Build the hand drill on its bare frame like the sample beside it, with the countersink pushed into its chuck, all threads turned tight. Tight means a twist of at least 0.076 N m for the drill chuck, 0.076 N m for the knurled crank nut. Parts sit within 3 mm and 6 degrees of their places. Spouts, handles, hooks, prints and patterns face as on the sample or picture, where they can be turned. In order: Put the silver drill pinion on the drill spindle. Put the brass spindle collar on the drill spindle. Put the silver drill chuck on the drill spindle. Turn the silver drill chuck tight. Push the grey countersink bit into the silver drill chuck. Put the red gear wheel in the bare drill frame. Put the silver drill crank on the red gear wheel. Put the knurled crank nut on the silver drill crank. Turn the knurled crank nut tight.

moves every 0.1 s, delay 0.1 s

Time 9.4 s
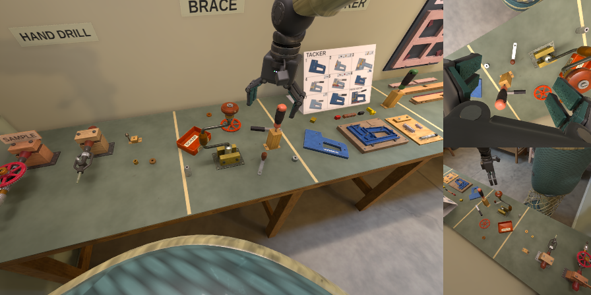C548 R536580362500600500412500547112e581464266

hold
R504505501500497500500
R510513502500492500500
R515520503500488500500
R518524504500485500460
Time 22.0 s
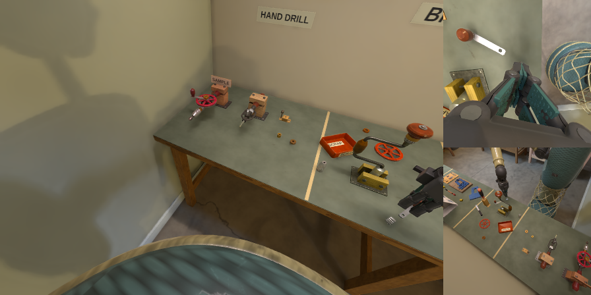C548 R639628308500600500422500438000e662507208

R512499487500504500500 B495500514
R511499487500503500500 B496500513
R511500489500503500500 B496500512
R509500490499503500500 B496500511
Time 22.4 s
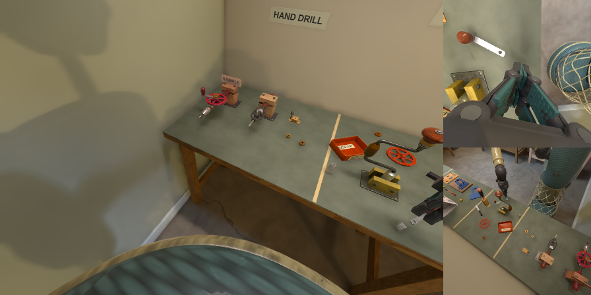C548 R644628302500600500418500442000e663509200

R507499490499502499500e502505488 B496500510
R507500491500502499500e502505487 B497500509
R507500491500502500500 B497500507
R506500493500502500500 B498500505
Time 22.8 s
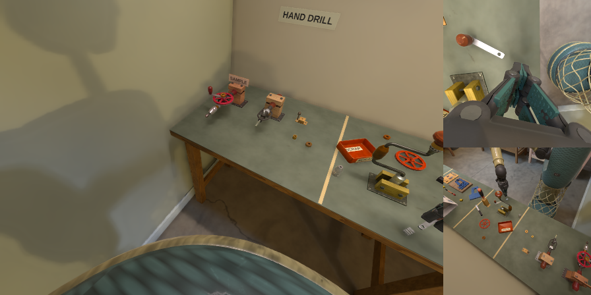C548 R648628298500600500416501446000e663511194

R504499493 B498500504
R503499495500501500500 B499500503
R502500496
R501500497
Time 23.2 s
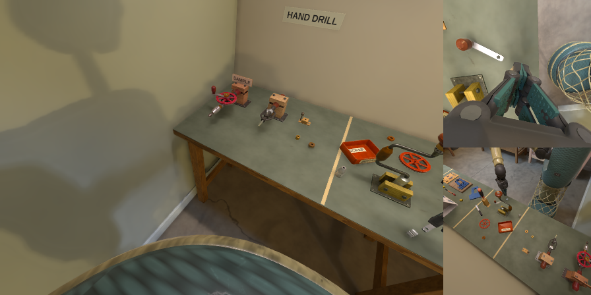C548 R651628295500600500415500448000e664512190

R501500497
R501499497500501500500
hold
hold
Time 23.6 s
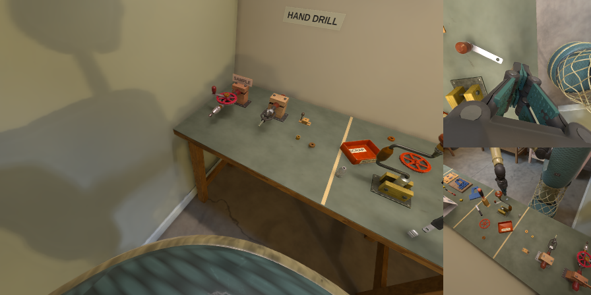C548 R651628293500600500414500448000e663512189

R494502506500505500540
R488504511500510500540
R485506514499512500540
R485508515500513500537
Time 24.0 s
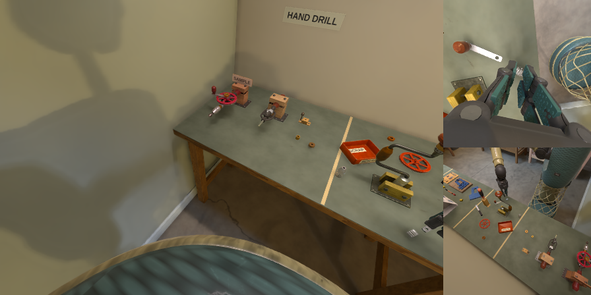C548 R649629296500600500411500455026e663510193

R488507512500512500500e498494522
R492505508500509500500e499498515
R496508504500505500500
R498510501
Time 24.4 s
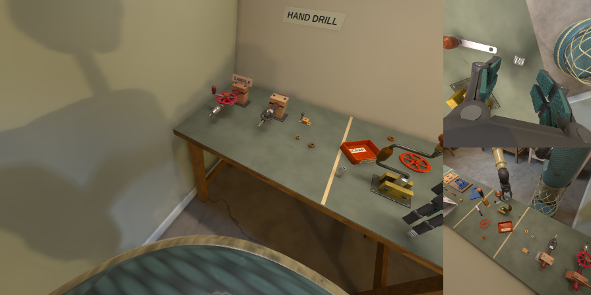C548 R644632301500600499404500471063e661507203

R499507500
R500503500
R500500500
hold
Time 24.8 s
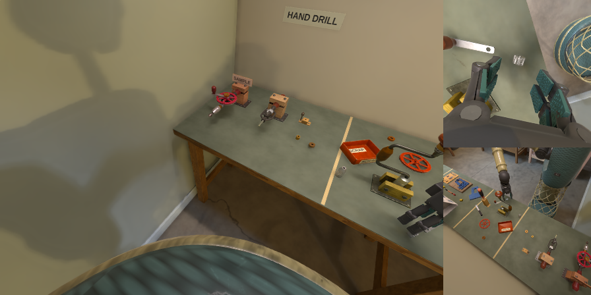C548 R644635301500600499404500472063e662507206

hold
hold
R500507500501500500478
R500514500501499500500
R500519500e505508509
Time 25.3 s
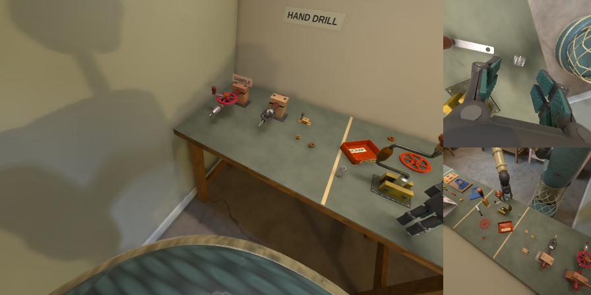C548 R644637301500600500404500472060e662507206

R500520500500499500500e505509510
R500518500e504507509
R499514500e503505508
R499507501
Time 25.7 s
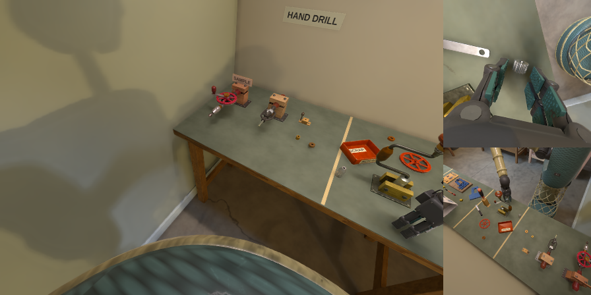C548 R644646301500600500404500471041e664511210

hold
hold
R500499499500500500460
hold
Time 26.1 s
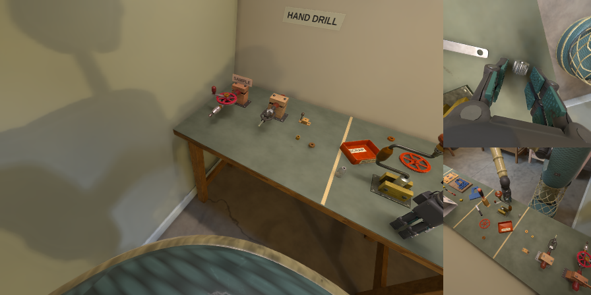C548 R644647301500600500404500471041e664511212

hold
hold
hold
hold
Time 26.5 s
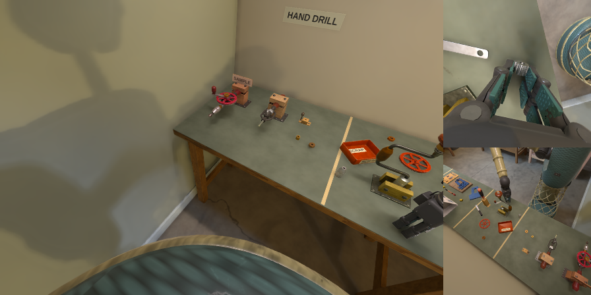C548 R644647301500600500404500471021e664512212

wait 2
R498494501500498500500
R496488503500496500500
R488488509500491500500
R480491515500485500500e497497515
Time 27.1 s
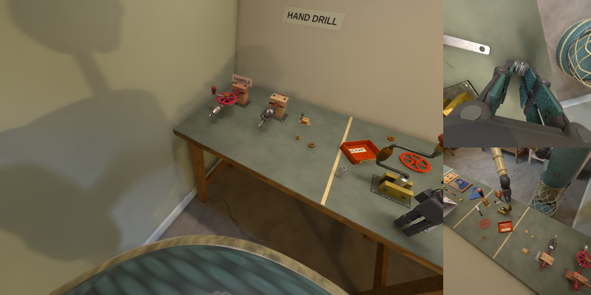C548 R643644302500600501406500466021e664511211

R473493521500482500500e496497524
R469494524500481500500e494496530
R466495526500481500500e493497534
R465495527500482501500e492498534
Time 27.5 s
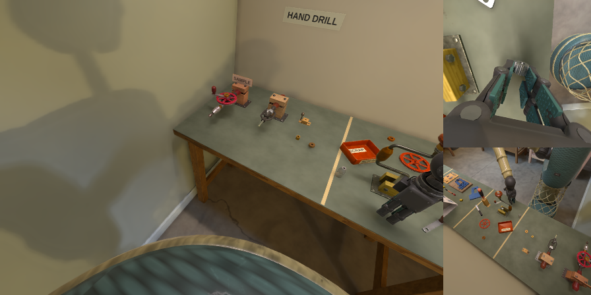C548 R630641312500600500419500442021e661508221

R465495527500482501500e491498534
R464495527500481501500e490499535
R464496527500481501500e489500536
R464496528500481501500e489501535
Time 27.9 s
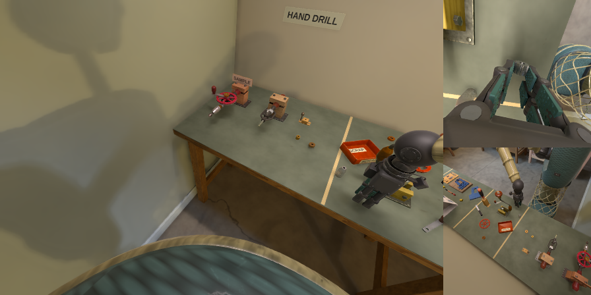C548 R615639323500600499438499421021e657507237

R465496528501481501500e488502534
R465495528501481501500e487502533
R465495527501482501500e487503532
R466496527500482501500e486504532
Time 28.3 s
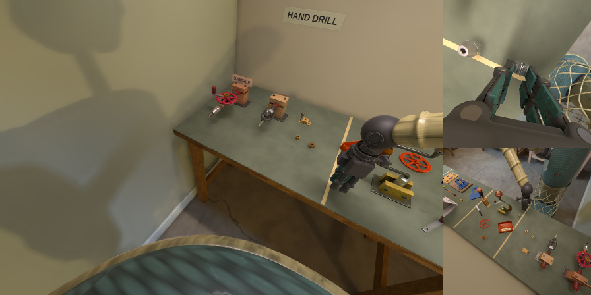C548 R599637336499600499464499407021e651507253

R466496527500481501500e485505532
R465495527501481500500e485506531
R465495527501481500500e484507530
R465496527500482501500e483508530
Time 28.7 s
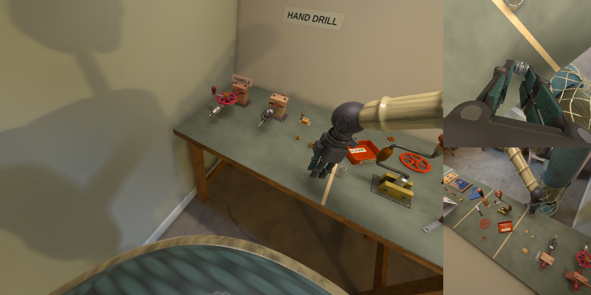C548 R584636348500600499492499400021e644509268

R465496528500482501500e483508530
R465496527500481501500e482509530
R465496527501481501500e481510529
R464496527501481501500e480510528
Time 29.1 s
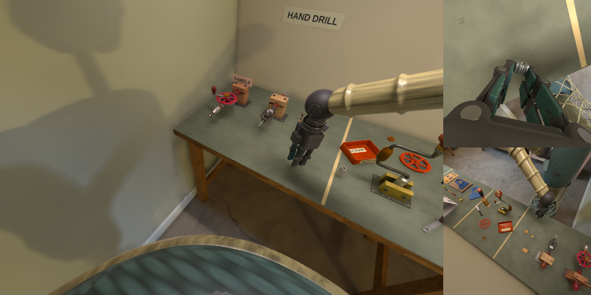C548 R568634360499600498521498402021e636513282

R464497527500482501500e479511529
R464497528500482501500e478512528
R464497528501481501500e478513527
R464497527501481501500e477514526
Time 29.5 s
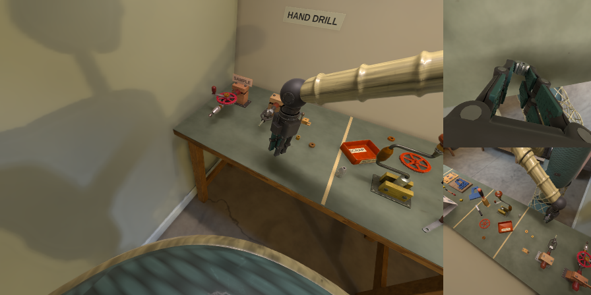C548 R552632372498600497548498412021e627517295

R465498527501481501500e476514526
R466498526501482501500e477515524
R471498524500483501500e479514521
R476498521500484501500e482513517
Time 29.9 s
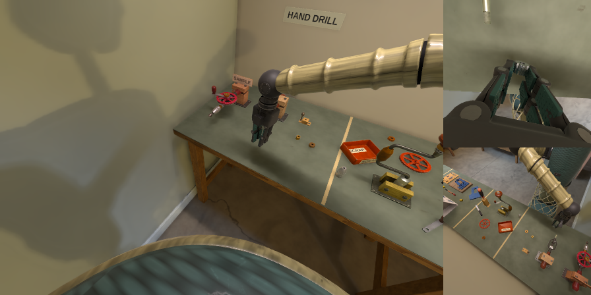C548 R537631384498600497571499429021e616524306

R484499515501487501500e488510512
R492499510501491500500e494507507
R500499509501495500500
R505500510
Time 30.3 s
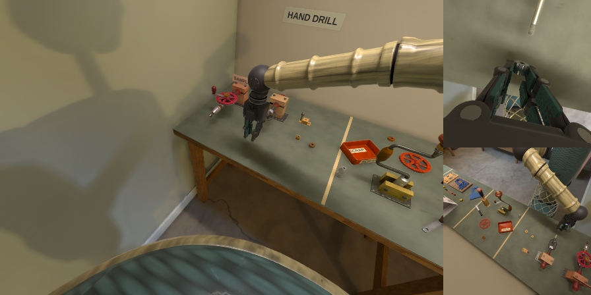C548 R531631390498600497582500443021e611529312

R507500511
R507500510500500500500
R504500506
hold
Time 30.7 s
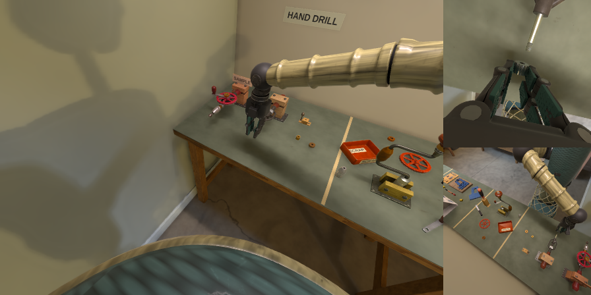C548 R534631395498600497583500444021e610530313

hold
hold
R504499504
R508499509501500500500
